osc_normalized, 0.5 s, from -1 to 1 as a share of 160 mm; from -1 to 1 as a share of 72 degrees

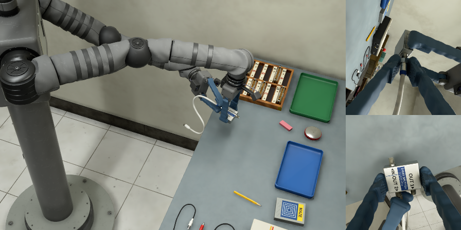R 719 -222 925, -3 2 -100, -72 -70 0, 54. L 697 -184 919, 26 -97 2, 27 9 96, 10. Camera 243 -1366 2241, 15 66 -74, 98 -21 2

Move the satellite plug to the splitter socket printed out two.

[0.000, 0.000, 0.000, 0.000, 0.000, 0.000, 0.30, -0.001, 0.001, -0.011, 0.406, -0.420, -0.072, 0.88]
